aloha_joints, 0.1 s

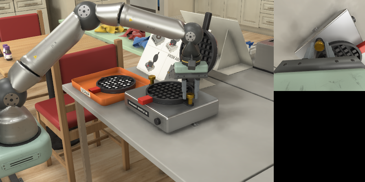R joints 7 47 -42 69 31 75 78, 589 -310 109, 0 0 -100, -82 57 0, 30. Torso joints 369. Camera -157 -1135 607, 49 78 -40, 83 -55 -4
[0.120, 0.829, -0.739, 1.197, 0.540, 1.307, 1.357, 0.28, 0.369]

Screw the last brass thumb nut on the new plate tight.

[0.120, 0.829, -0.739, 1.197, 0.539, 1.307, 1.357, 0.36, 0.369]
